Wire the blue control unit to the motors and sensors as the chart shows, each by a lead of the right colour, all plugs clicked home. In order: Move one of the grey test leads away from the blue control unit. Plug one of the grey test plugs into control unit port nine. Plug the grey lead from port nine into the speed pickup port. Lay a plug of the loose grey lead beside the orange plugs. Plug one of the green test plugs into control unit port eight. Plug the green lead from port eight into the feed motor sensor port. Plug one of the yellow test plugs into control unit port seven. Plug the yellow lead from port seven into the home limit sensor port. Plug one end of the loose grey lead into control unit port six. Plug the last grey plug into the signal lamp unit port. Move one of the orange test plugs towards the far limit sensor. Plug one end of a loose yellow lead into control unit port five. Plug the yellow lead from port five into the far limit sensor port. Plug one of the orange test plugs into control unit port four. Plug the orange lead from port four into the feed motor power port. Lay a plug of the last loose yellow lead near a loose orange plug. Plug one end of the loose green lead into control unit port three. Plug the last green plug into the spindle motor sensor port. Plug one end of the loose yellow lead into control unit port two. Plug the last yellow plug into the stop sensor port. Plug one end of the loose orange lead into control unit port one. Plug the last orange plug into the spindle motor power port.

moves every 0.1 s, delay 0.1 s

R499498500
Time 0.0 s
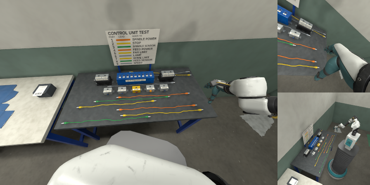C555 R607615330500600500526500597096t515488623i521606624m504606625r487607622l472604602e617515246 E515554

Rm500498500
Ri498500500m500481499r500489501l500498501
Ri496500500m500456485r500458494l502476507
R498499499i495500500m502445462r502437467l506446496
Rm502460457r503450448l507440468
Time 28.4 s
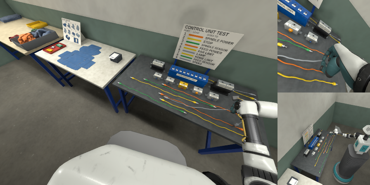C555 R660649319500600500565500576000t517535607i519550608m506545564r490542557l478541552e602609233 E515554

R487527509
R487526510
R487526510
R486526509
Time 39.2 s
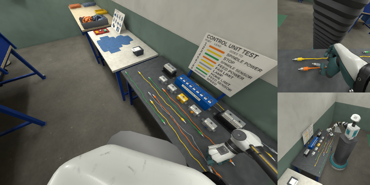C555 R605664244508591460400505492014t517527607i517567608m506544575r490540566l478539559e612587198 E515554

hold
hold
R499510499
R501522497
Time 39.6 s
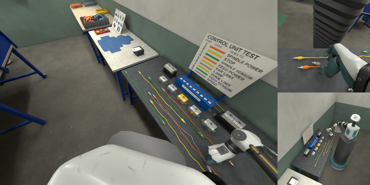C555 R606663244508591460400505492014t517527607i517567608m506544575r490540566l478539559e613587197 E515554

R500527497
R499522499499500499500
R498512500
hold
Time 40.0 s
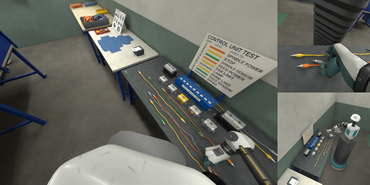C555 R606674243508591460400505493014t517527607i517567608m506544575r490540566l478539559e603601198 E515554

R499499501
hold
hold
hold
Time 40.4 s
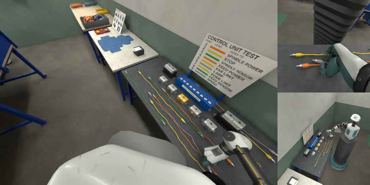C555 R606675243508591460400506492014t517527607i517567608m506544575r490540566l478539559e602602198 E515554

hold
hold
R500499502
hold
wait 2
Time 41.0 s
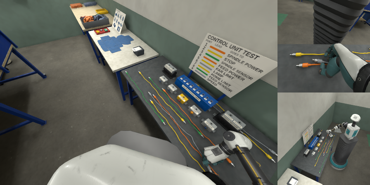C555 R606675243508591460400506492014t517527607i517567608m506544575r490540566l478539559e602602198 E515554

R500503496500498500500t500502499i500498499m500500499r500500499
R500507491501496501500t501506498i501494498m500500497r500500498l501501499
R500511491500496501500t500503499i500497499m500500499r500500499l501500500
R499512496500497500500t501506498i501494498m500500498r500500498l500500498
R499511499t500499500i500499500m500500501r500500501l500500501
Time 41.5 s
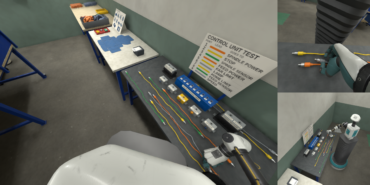C555 R606679240509591460401505488008t518531605i518563606m506544573r491540565l479539559e599605198 E515554

R499508500t500497501i500502501m500500502l500500501
R499506501i499504502
R499505501
Rt499499501
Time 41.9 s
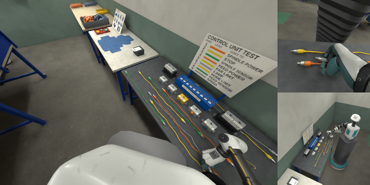C555 R606682240510591460401505487010t518530605i518564607m506544574r491540566l479539559e596608199 E515554

hold
Rt499503502i500496501
hold
R499502500i500495500
